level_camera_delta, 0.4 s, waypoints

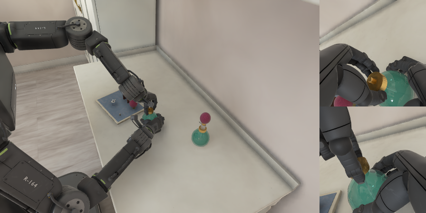R -28 643 637, -32 47 82, 93 -2 37, 64, tips 13 1 105, 18 77 106, 4 80 106, -10 77 103, -23 77 91. L -28 598 641, 0 100 0, -52 0 -86, 29, tips 12 -18 105, 20 -59 105, 5 -60 105, -8 -33 55, -18 -33 50. Base. Camera 1446, 2 67 74, 100 -2 0

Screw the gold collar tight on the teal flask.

R500501500500500500485t500544490i499474498m500486500r502492500l500500500 L500498500500483500497t500501500i500504499m500503500r500500499l500500499 B500500500
